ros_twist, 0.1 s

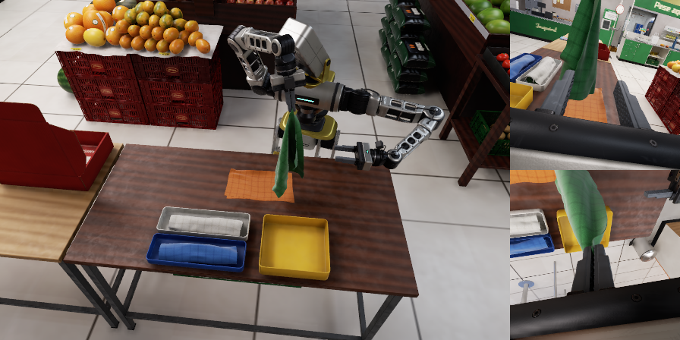R 410 6 451, 25 28 -93, -46 88 14, 2. L 357 193 248, 23 -97 5, -97 -23 0, 52. Base. Camera 1373 213 1159, -65 -23 -72, -34 94 0

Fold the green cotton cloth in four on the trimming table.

right_twist: {linear: {x: 0.000, y: 0.000, z: 0.000}, angular: {x: 0.00, y: 0.00, z: 0.00}}
right_gripper: {position: 0.000}
left_twist: {linear: {x: 0.000, y: 0.000, z: 0.000}, angular: {x: 0.00, y: 0.00, z: 0.00}}
left_gripper: {position: 0.052}
cmd_vel: {linear: {x: 0.000, y: 0.000}, angular: {z: 0.00}}
